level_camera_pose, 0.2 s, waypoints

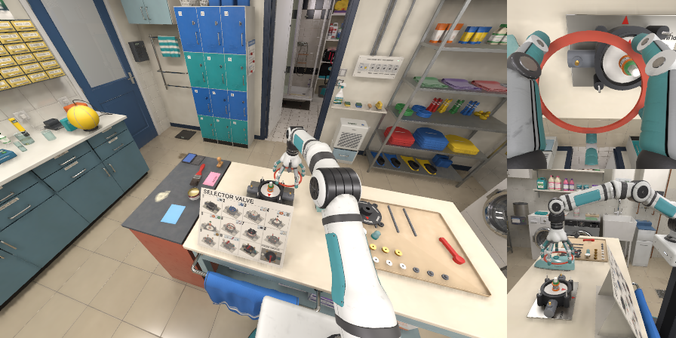R 188 659 695, -1 100 -1, -37 0 93, 147, tips 0 -85 148, 79 -25 147, 47 65 148, -47 65 147, -79 -25 147. Base. Head 15 41. Camera 860, 0 66 75, 100 0 0
R547665424499600499463500593147t500500500i500500500m500500500r500500500l500500500 B500500500 E500500

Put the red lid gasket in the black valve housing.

R527675429499600499465500594132t500506501i480507503m489487502r512485503l518509503
